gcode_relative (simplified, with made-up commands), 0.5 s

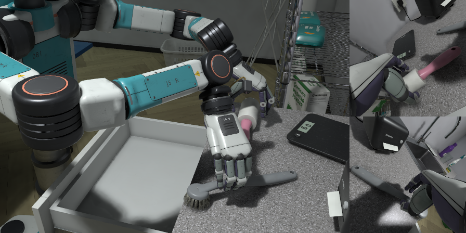R 619 -74 960, 0 0 -100, 72 -70 0, 31, tips 16 27 120, 21 72 123, 4 74 122, -12 74 120, -28 76 107. L 571 203 961, 0 0 -100, -99 -17 0, 71, tips 15 -6 122, 21 -89 123, 4 -94 123, -12 -92 120, -28 -92 103. Camera 758 -618 1433, -39 77 -51, 89 45 -1

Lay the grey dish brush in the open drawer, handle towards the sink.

T1 G91 G1 X0.1 Y-0.6 Z-15.6 A0.0 B0.0 C0.3 S37.2
T1 M100 (thumb) -0.9 -7.4 2.5
T1 M100 (index) 0.0 2.2 0.7
T1 M100 (middle) 0.0 0.7 1.0
T2 G91 G1 X0.7 Y-0.7 Z-18.7 A0.0 B0.1 C0.5 S72.9
T2 M100 (thumb) 0.0 3.3 0.0
T2 M100 (index) 0.0 -2.6 -0.5
T2 M100 (little) 0.0 -0.1 1.0
